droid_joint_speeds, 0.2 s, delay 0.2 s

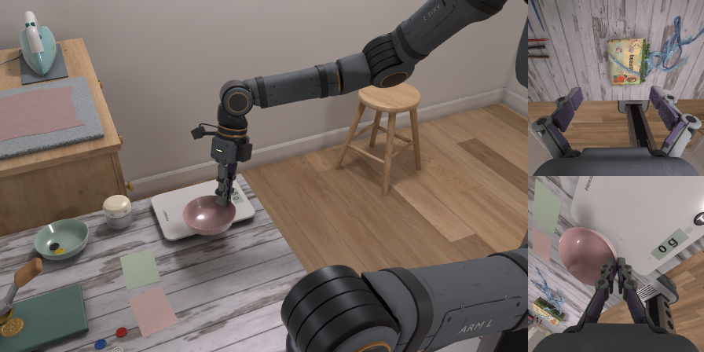R joints 14 34 67 46 -73 40, 524 -429 82, 24 17 -95, -78 -55 -30, 4. L joints 51 0 55 0 -106 0, 641 216 259, 0 0 -100, 0 -100 0, 106. Torso joints 830. Camera 772 394 782, -31 -74 -60, -92 40 -1

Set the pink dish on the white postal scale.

[0.27, 0.00, -0.63, 0.04, 0.24, -0.16, 1.00, 0.00, 0.00, 0.00, 0.00, 0.00, 0.00, 0.00, 0.000]
